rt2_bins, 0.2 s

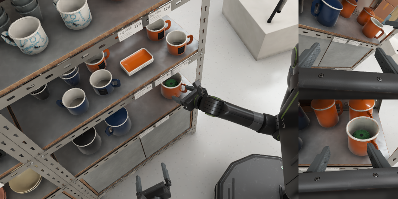R 476 -321 175, 65 -57 -50, -65 -76 0, 73. L 557 52 154, 33 -91 -27, -81 -42 42, 110. Camera 407 348 1204, 17 -51 -84, -98 -17 -10

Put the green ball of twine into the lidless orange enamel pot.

1 128 128 128 128 128 128 86 128 128 128 128 128 128 0
